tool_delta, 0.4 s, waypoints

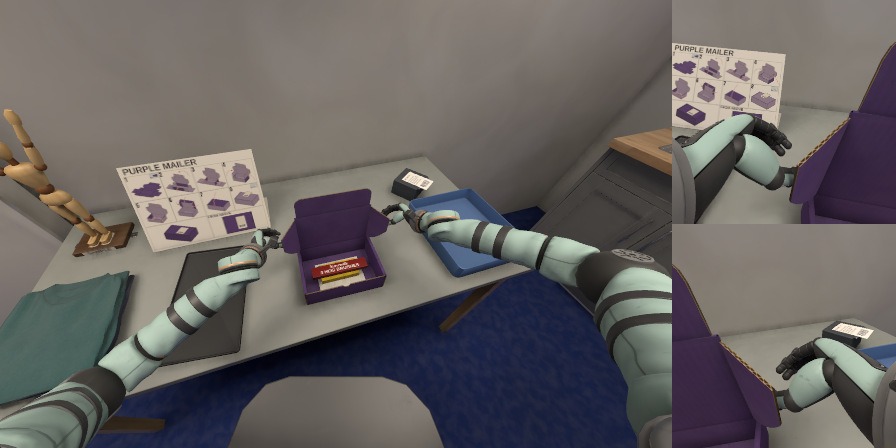R 150 529 500, -75 64 16, 21 0 98, 26, tips 12 20 105, 18 59 105, 4 59 105. L -165 529 418, 57 65 51, 67 0 -74, 27, tips 13 -19 104, 18 -59 105, 3 -59 105. Base. Head 0 45. Camera 684, 0 74 67, 100 0 0

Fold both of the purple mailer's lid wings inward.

R511487512524500480512t501491499i500507500m500506500 L511514512476501520512t500508500i500494500m500493500 B500500500 E500501
